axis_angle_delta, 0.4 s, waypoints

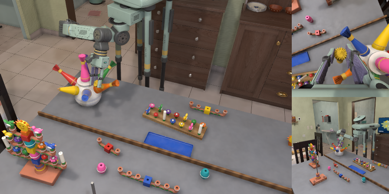R 681 271 250, 38 11 -92, -2 -99 -12, 30. Base. Camera 1350 1107 1085, -59 -46 -66, -63 78 3

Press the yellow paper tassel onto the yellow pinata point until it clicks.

position: 1.6 -1.5 0.1; rotation: -0.44 0.90 0.02 0.7; gripper: 2.6
base: 0.0 0.1 0.0
